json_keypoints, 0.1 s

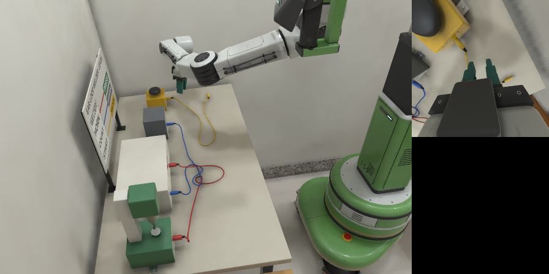R 776 -386 82, 15 -7 -99, -48 -88 -1, 27. Base. Camera 776 954 910, -5 -76 -65, -99 13 -7
{"arm": {"points": [758.9, -377.4, 200.0, 787.6, -365.6, 81.7, 765.1, -406.6, 81.4]}, "base": [0.0, 0.0, 0.000]}

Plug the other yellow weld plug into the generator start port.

{"arm": {"points": [724.9, -378.2, 196.1, 755.8, -376.5, 77.8, 721.2, -407.9, 77.5]}, "base": [-0.1, 0.0, 0.000]}
